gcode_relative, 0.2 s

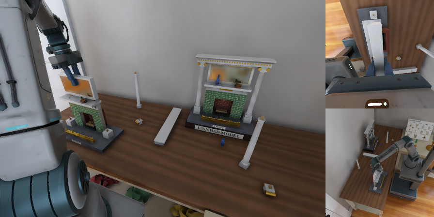R 440 333 275, 0 -20 -98, 100 -3 1, 21. Base. Camera -16 -258 525, 79 33 -52, 37 -93 -2

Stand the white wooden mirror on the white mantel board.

G91 G1 X-0.5 Y-0.7 Z-4.8 A0.0 B0.0 C0.0 S0.0
